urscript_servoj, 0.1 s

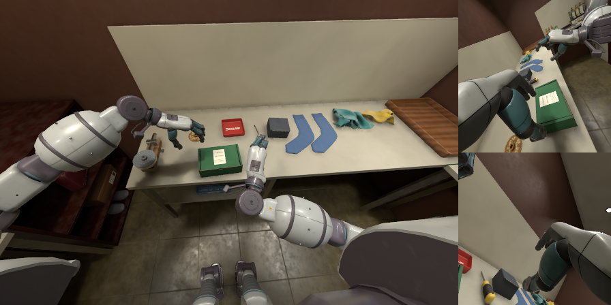R joints 18 39 -61 131 -71 -94 71, 493 -179 212, 74 -47 -49, 51 -8 86, 53, tips 21 8 153, 21 108 155, 9 54 92. L joints 50 54 -50 112 91 -59 -34, 559 129 208, 0 -16 -99, -24 96 -16, 80, tips 21 -8 153, 30 -108 155, 6 -109 154. Torso joints 563. Base. Camera 108 -6 734, 58 -5 -81, -9 -100 0
servoj([0.3063, 0.6874, -1.0627, 2.2817, -1.2393, -1.6325, 1.2368]) # right
rq_move(142) # right
set_thumb([0.021, 0.008, 0.153]) # right
set_index([0.021, 0.108, 0.155]) # right
set_middle([0.009, 0.054, 0.092]) # right
servoj([0.8729, 0.9365, -0.8756, 1.9579, 1.5873, -1.0306, -0.5908]) # left
rq_move(83) # left
set_thumb([0.021, -0.008, 0.153]) # left
set_index([0.030, -0.108, 0.155]) # left
set_middle([0.006, -0.109, 0.154]) # left
set_torso([0.563])
set_base([0.000, 0.000, 0.0000])

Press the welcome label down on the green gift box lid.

halt
